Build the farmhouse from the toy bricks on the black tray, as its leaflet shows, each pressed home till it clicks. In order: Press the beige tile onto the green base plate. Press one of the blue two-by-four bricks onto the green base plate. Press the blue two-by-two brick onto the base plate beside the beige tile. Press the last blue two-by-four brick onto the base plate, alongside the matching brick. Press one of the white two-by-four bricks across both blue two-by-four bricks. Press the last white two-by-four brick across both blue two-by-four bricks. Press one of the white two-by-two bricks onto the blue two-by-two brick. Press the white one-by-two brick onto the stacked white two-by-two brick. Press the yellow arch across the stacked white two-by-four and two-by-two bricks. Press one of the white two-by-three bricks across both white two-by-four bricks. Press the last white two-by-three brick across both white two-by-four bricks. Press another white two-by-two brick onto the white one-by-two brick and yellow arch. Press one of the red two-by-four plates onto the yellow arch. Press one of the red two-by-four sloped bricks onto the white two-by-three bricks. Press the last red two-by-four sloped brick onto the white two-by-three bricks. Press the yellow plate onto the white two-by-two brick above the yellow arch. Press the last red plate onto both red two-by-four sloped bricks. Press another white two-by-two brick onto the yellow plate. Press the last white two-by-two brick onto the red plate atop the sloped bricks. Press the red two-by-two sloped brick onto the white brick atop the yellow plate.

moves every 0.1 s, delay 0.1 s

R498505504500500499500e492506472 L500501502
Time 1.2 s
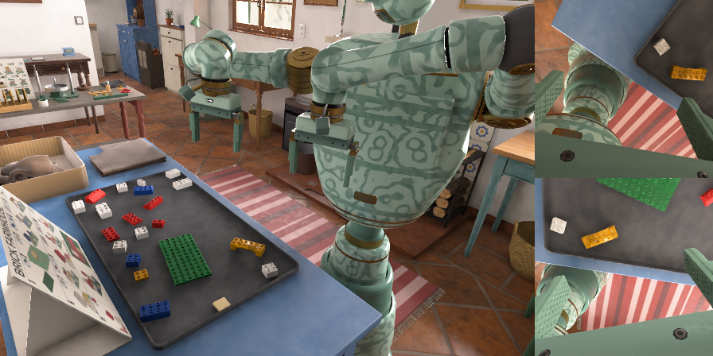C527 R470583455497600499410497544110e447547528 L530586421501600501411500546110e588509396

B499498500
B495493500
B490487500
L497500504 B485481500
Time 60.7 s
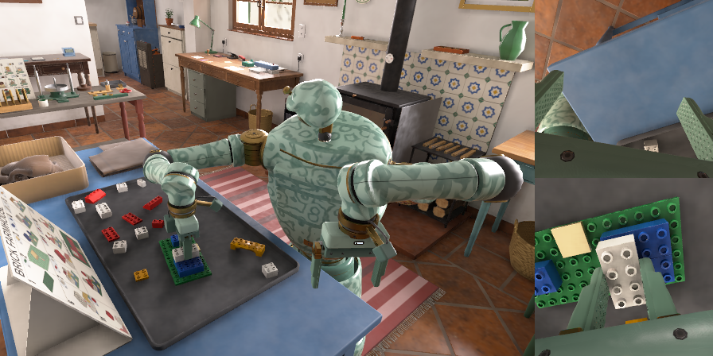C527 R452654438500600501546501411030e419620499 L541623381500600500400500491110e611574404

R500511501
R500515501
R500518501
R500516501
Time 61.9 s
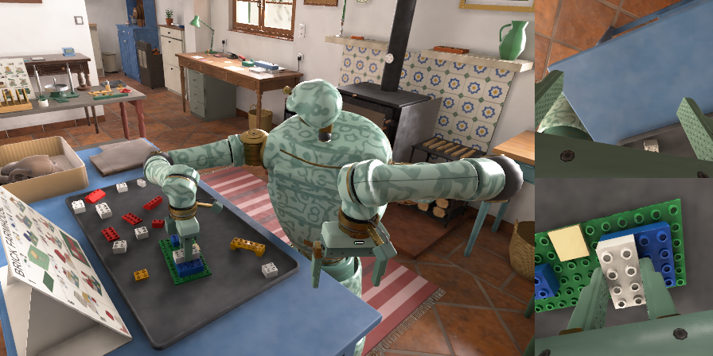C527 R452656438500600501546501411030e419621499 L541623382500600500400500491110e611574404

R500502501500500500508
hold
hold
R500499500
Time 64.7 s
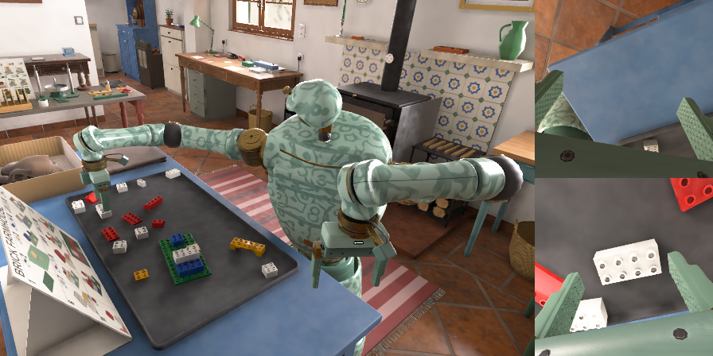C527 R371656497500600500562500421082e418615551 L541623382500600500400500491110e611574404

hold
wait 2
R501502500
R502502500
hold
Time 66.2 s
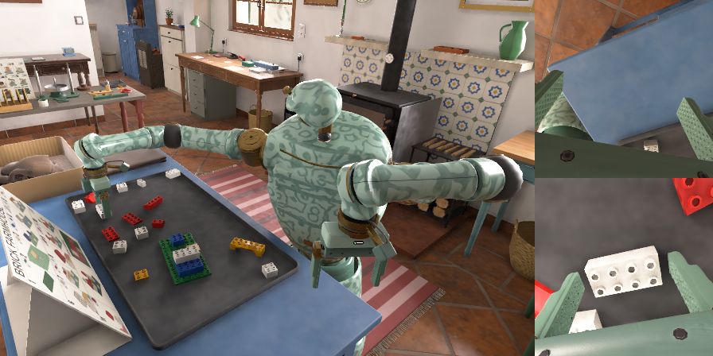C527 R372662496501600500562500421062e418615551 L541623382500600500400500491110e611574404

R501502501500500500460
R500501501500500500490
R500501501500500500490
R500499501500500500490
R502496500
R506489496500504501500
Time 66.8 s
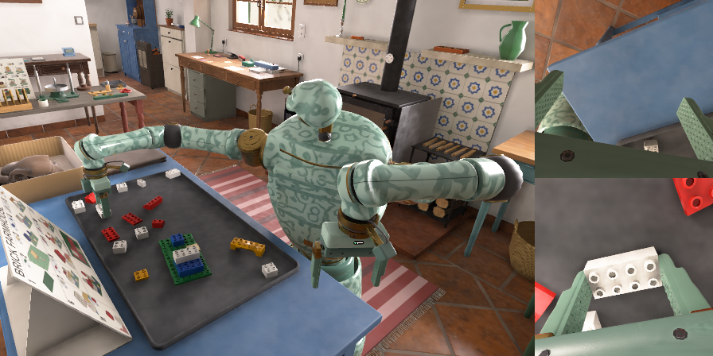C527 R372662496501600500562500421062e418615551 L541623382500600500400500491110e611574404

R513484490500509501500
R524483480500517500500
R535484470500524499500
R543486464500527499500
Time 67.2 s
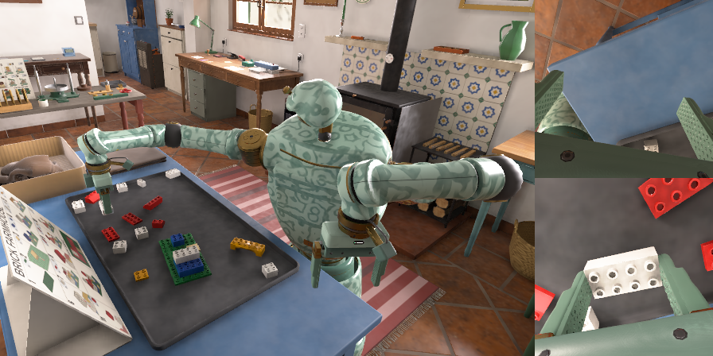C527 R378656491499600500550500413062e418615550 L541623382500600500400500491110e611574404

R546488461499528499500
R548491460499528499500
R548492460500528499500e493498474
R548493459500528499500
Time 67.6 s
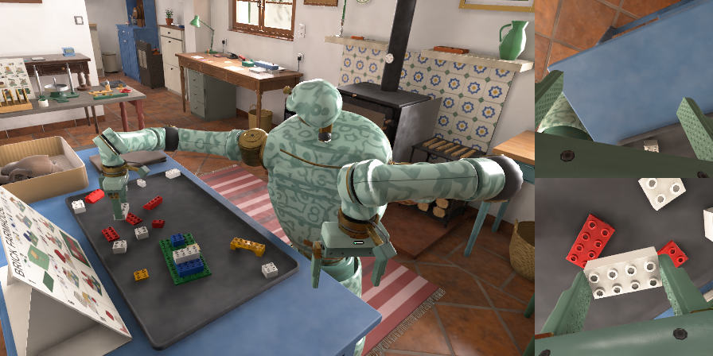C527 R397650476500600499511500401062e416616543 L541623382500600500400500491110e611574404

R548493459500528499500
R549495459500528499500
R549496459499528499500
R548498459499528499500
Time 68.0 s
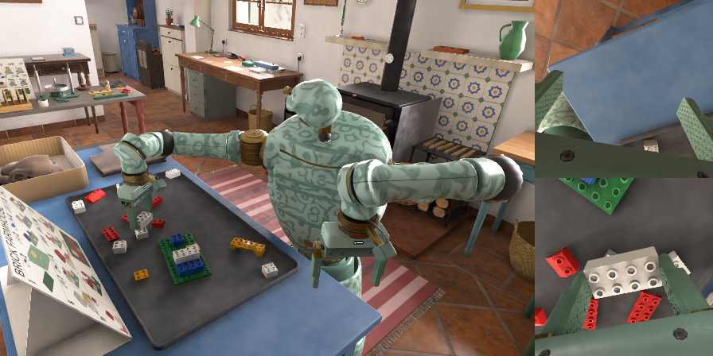C527 R418647459500600500470500405062e414614528 L541623382500600500400500491110e611574404

R548499459499528499500
R548500459499528499500
R547501460499528499500
R541503465500526500500
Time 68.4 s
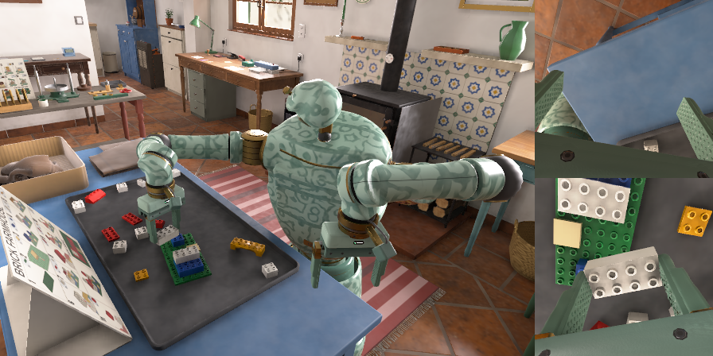C527 R439646443500600500434500425062e416610509 L541623381500600500400500491110e611574404

R533504471500522500500
R523506480499516499500
R514507488498510499500
R506506495499505499500
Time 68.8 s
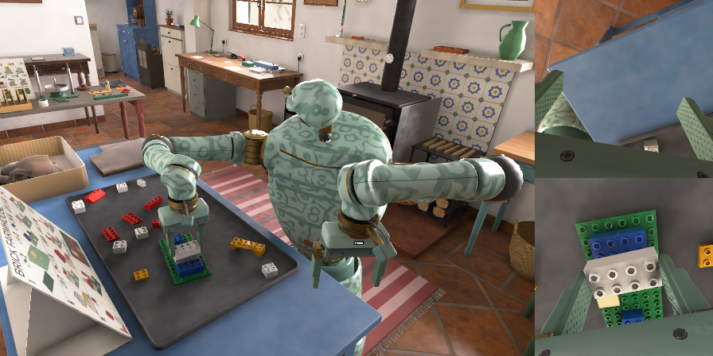C527 R454647431499600501414500450062e421606494 L541624381500600500400500491110e611574404

hold
hold
hold
R500502502
R499505502501500501500
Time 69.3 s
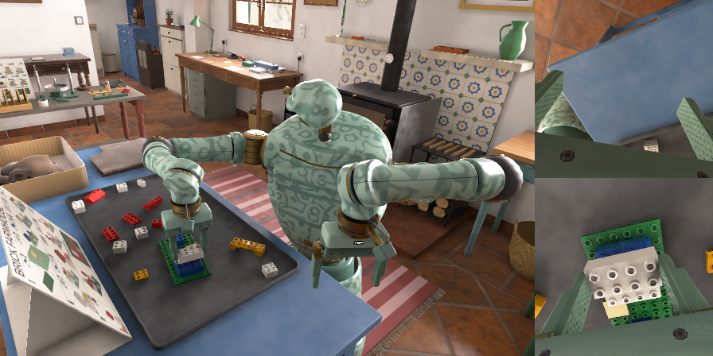C527 R456648430500600500411500454062e422607493 L541623381500600500400500491110e611574404

R499508502
R500509501
R500510501
R500509502
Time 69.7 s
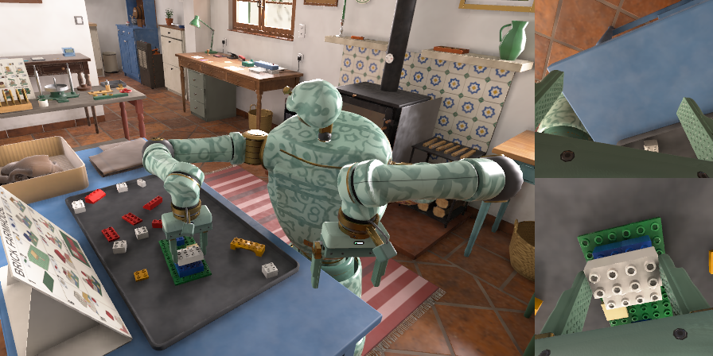C527 R455651430499600501411500454062e422608493 L541623381500600500400500491110e611574404

R500507502
R500506501
R500505500
R500505500
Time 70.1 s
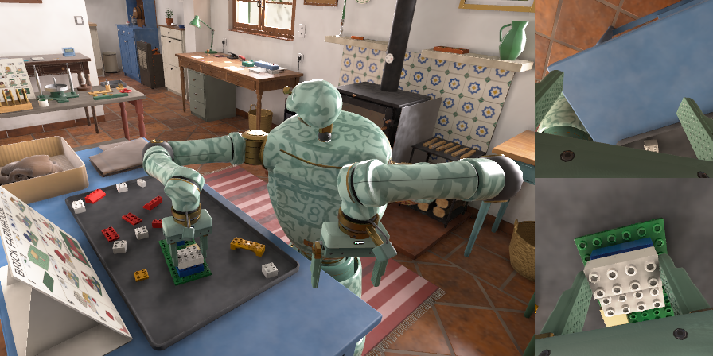C527 R455654431499600501411500454062e421610493 L541623381500600500400500491110e611574404

R500508501
R500511501
R500515501
R500518501
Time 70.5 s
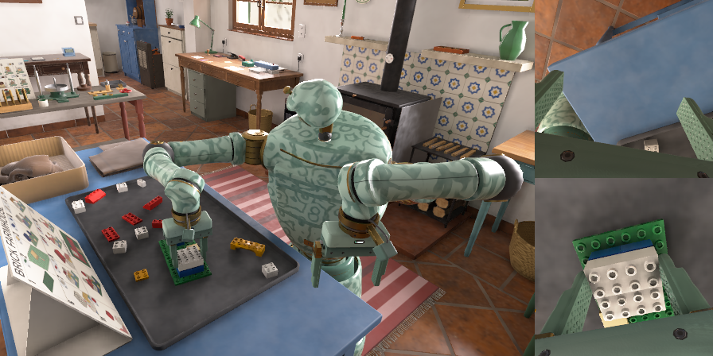C527 R455655430499600500411499454062e421611494 L542623382500600500400500491110e611574404

R500516501
R500515501
R500509501e500505500
R500503501
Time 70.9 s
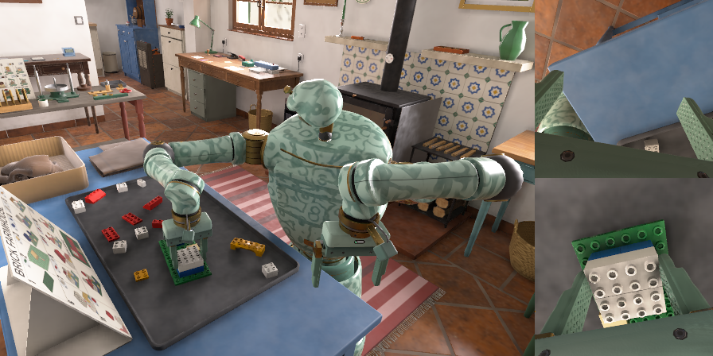C527 R455656430500600500411500454062e421611494 L542623382500600500400500491110e611574404

R500502501
hold
hold
hold
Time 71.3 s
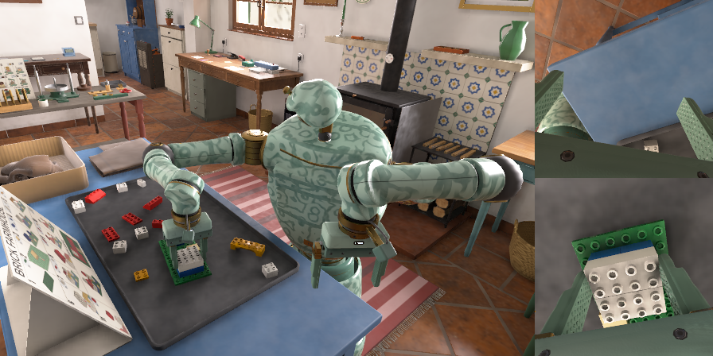C527 R455656430500600500411500454062e421612494 L541623381500600500400500491110e611574404

R500502501500500500510
R500502501500500500508
hold
hold
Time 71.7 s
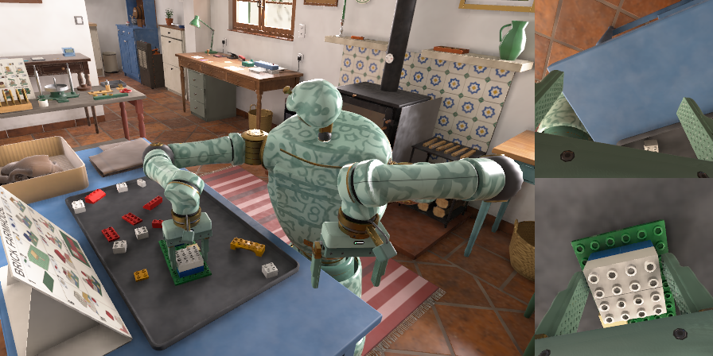C527 R455656431500600500411500454070e421612494 L541623381500600500400500491110e611574404

R501499501
R501491500
R502482500
R507481500
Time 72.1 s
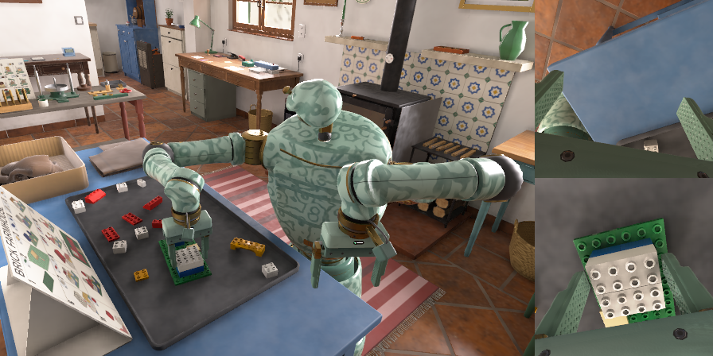C527 R455653430500600500411500454070e421611494 L541623381500600500400500491110e611574404

R516486500500500500479
R531492500500501500500
R546496500
R556499500
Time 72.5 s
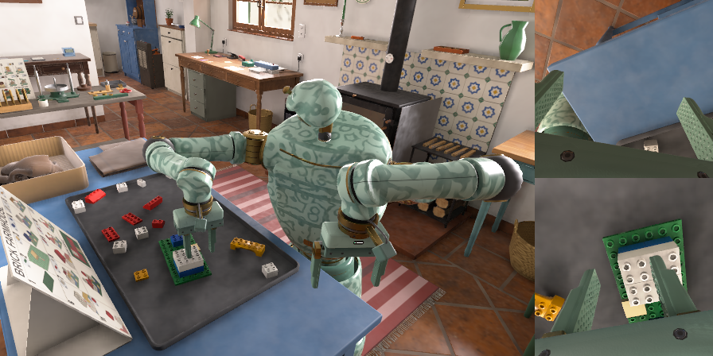C527 R468647431499600500411500455049e425604488 L541623382500600500400500491110e611574404

R560503500
R561508499500501499500e523494466
R560512499e526498465
R553514500e525499470
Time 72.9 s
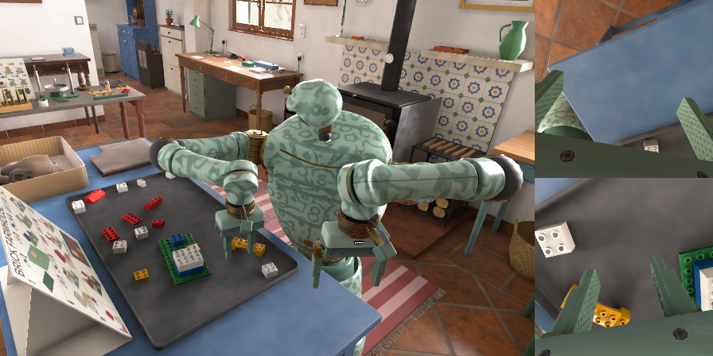C527 R490649432499600501410500456049e432601478 L541623382500600500400500491110e611574404

R544514501e522500476
R530515500499500499500e516504483
R518514499e509506490
R508509500
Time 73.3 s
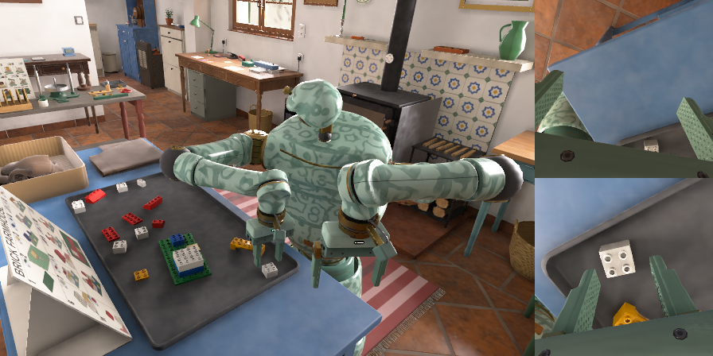C527 R506655432499600500410500456049e442603467 L541623381500600500400500491110e611574404

hold
hold
hold
hold
hold
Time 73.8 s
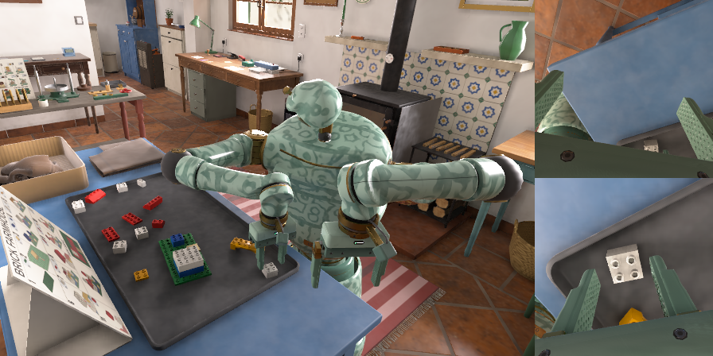C527 R508656432500600500410500456049e443604466 L541623381500600500400500491110e611574404

R500505501
R499509502
R499513502
R500513501
R500511501
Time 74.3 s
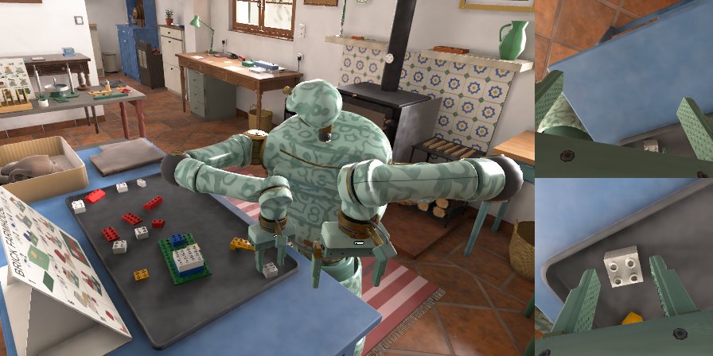C527 R507660433500600500410500456049e443607466 L541623381500600500400500491110e611574404

R500507500500500500460
R500503500500500500460
R500501500500500500460
R500501501500500500490
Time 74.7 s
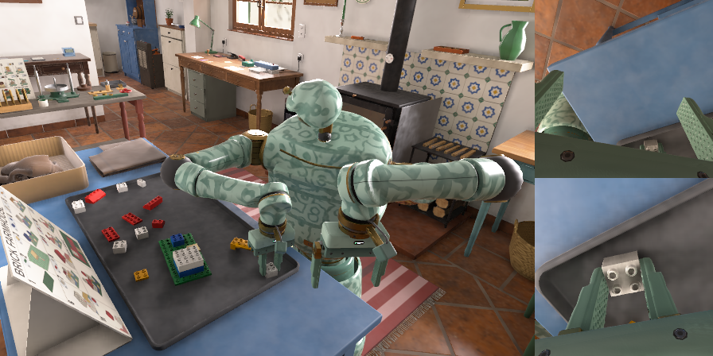C527 R507662433500600500410500456030e443609466 L541623381500600500400500491110e611574404

R500501501500500500490
R501499501500500500490
R499495501
R493489503
R485483507
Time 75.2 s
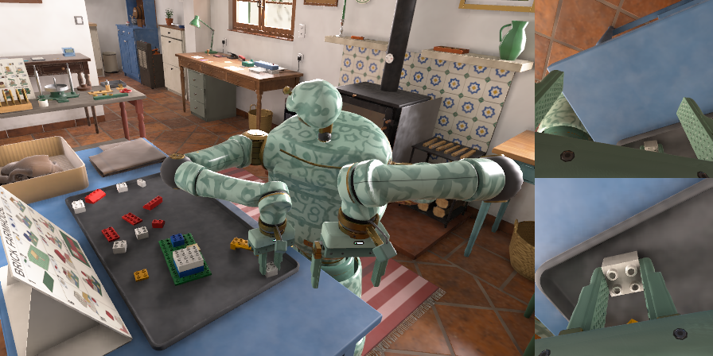C527 R507661433500600500410500456030e442608466 L541623381500600500400500491110e611574404

R470480514
R455480521e469488539
R445482525500499501500e465492549
R441483527e468494554
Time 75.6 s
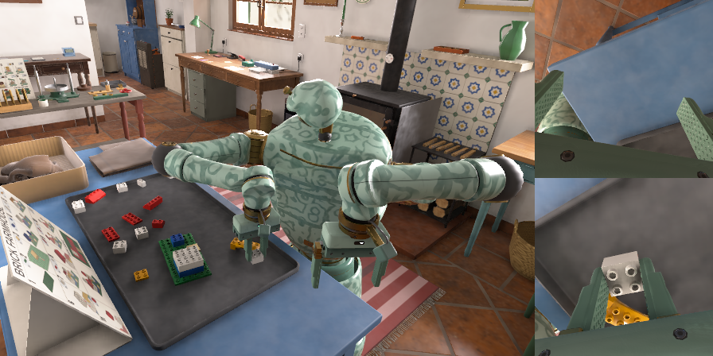C527 R495653437501600500410500456030e433603476 L541623381500600500400500491110e611574404

R439486528
R438489528
R438495528
R440500528
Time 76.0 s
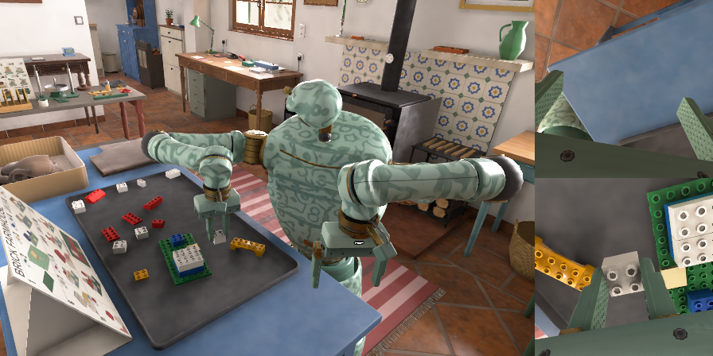C527 R465646449501600499411500455030e417604507 L541623382500600500400500491110e611574404

R448507525501499501500
R457512520
R470516513
R481516508
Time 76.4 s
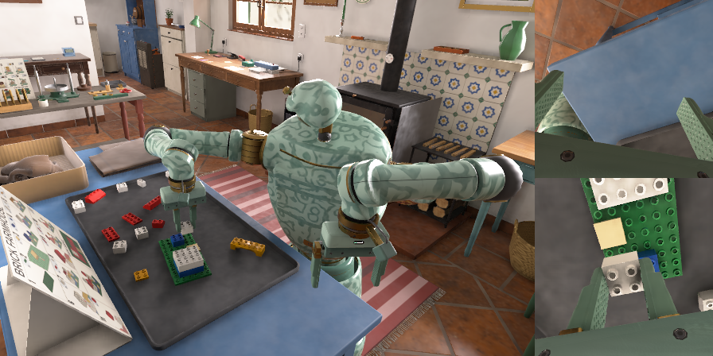C527 R446648457500600500411500454030e415608521 L541623382500600500400500491110e611574404

R491511504
hold
hold
hold
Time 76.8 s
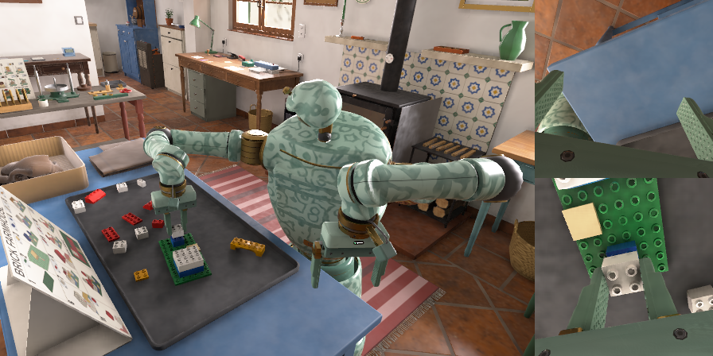C527 R441652459500600500411500454030e414610525 L541623381500600500400500491110e611574404

R500503501
R500505501
R500506501
R500506501
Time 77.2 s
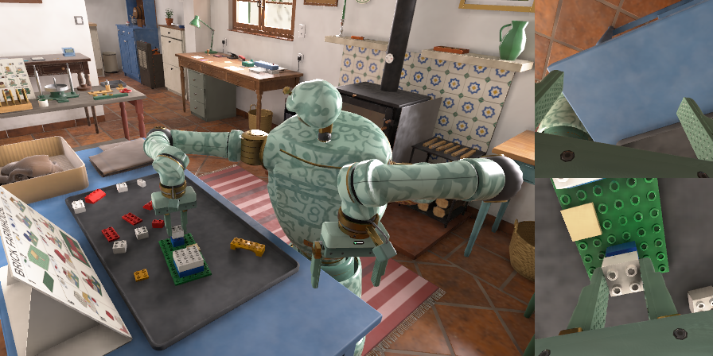C527 R441653459500600500411500454030e414611525 L541623382500600500400500491110e611574404

R500505501
R500505500
R500507500
R500509501
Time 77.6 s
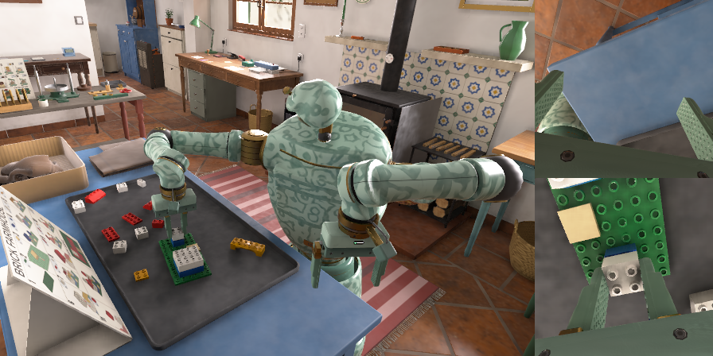C527 R441655459500600500411500454030e414612526 L541623382500600500400500491110e611574404

R500512501
R500512501
R500512501
hold
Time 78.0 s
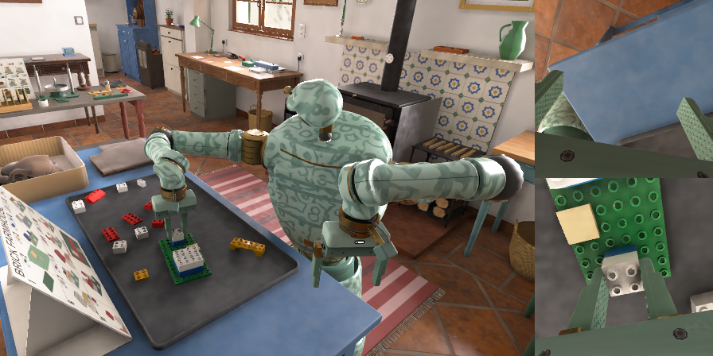C527 R441656459500600500411500454030e414612526 L542623382500600500400500491110e611574404

R500507501
R500503501
hold
R501502501
hold
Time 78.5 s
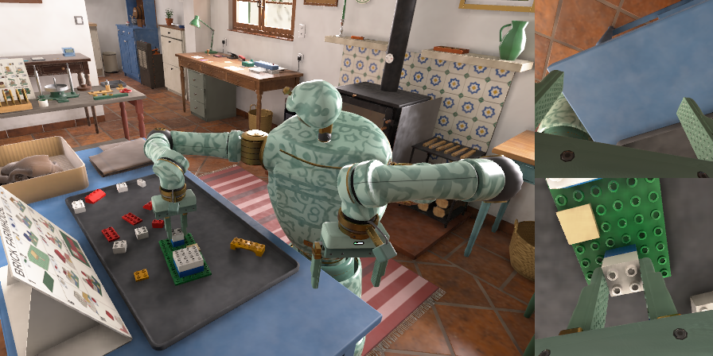C527 R441656459500600500411500454030e414612526 L541624381500600500400500491110e611574404

hold
R500502501500500500510
R500502501500500500508
hold
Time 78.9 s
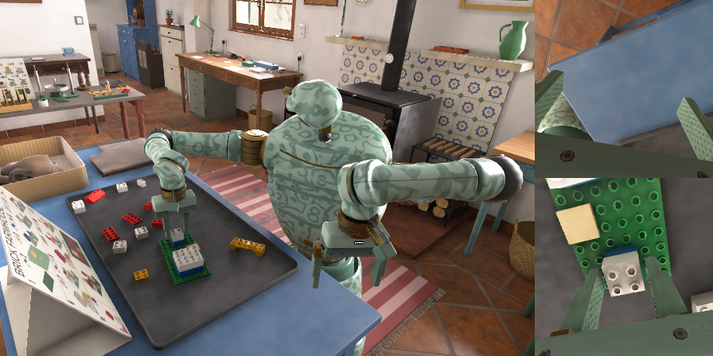C527 R441656459500600500411500454040e414612526 L541623381500600500400500491110e611574404

hold
R501499500
R501491500
R500482501
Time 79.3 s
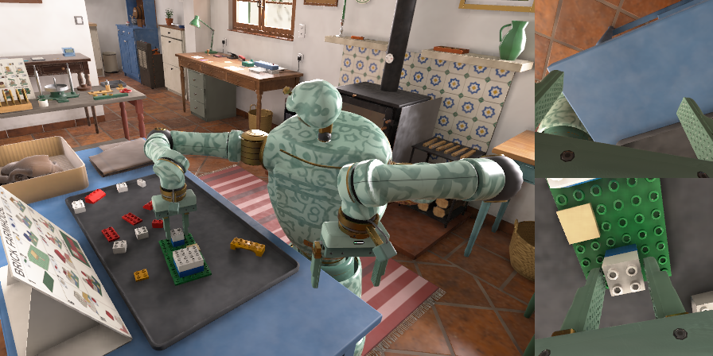C527 R441655459500600500411500454038e414612526 L541623382500600500400500491110e611574404

R497481507500503499500
R492485516500507499503
R483490530501512500500
R475493543501517500500
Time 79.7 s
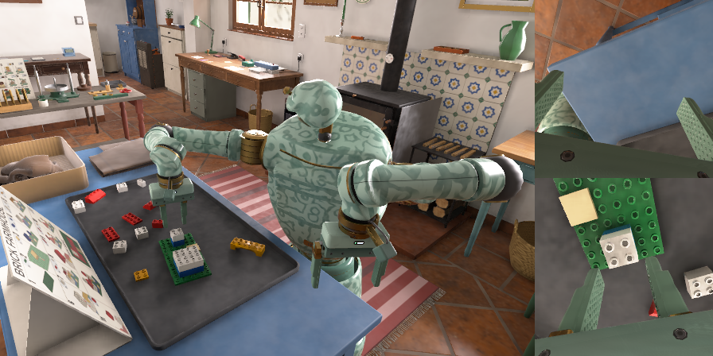C527 R438648463501600500408500460041e414609529 L541623381500600500400500491110e611574404

R470496553500520500500
R468500558500521500500
R467503560500521500500
R467505560501521500500
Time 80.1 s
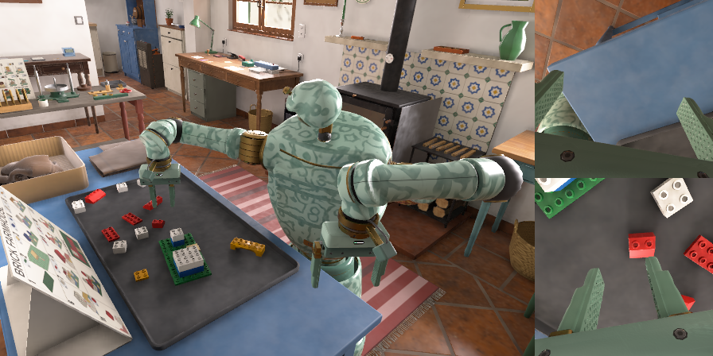C527 R424646485501600499401501489041e419611552 L541623382500600500400500491110e611574404

R467507560501521501500
R466508560501521501500e529511540
R466509560501521500500e528506533
R466510560501521500500
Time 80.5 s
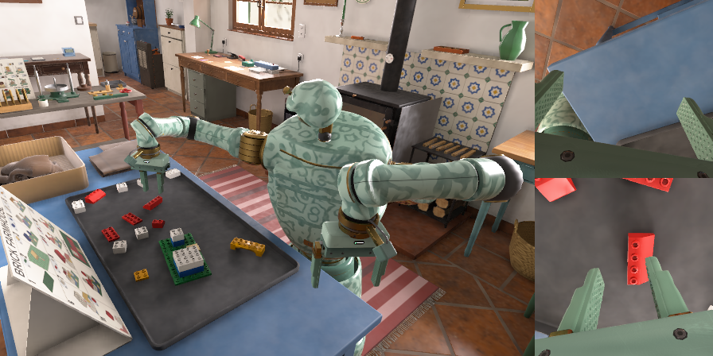C527 R407649513501600499403501523041e433616577 L541623382500600500400500491110e611574404

R466511561501521501500
R467511559501521501500e520505517
R471512552501519500500e514506511
R476512543501517500500e508505506
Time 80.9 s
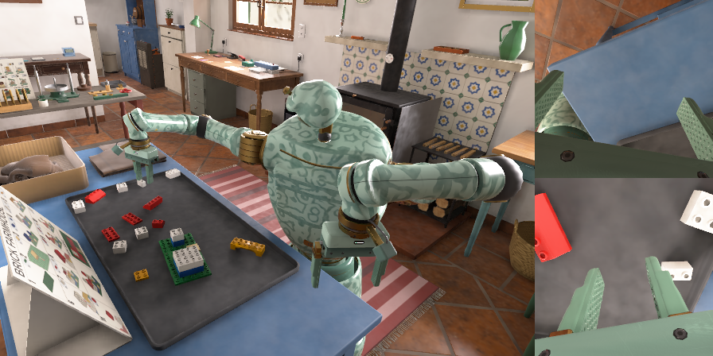C527 R394652534501600499412501548041e441618584 L541624382500600500400500491110e611574404

R484511530501512501500e504504503
R491510518501508501500
R495506508
R498503503
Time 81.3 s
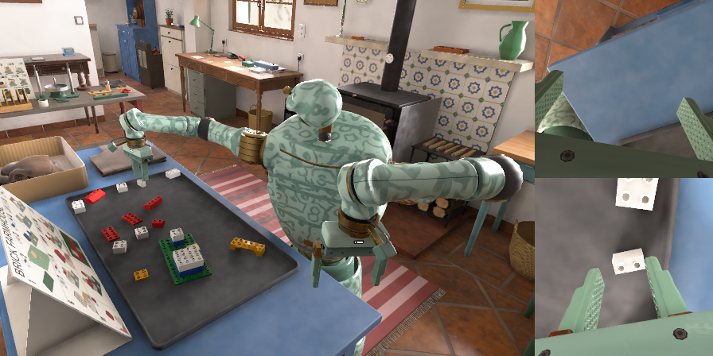C527 R387656544500600500421501562041e443621586 L541623382500600500400500491110e611574404

hold
hold
R499505501
R499509501
R500513501
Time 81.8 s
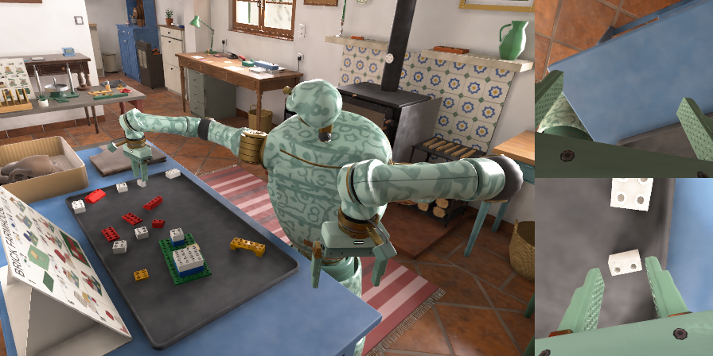C527 R386657544500600500421500562041e443622586 L541623382500600500400500491110e611574404

R500514501
R500510501
R500506500500501500460
hold
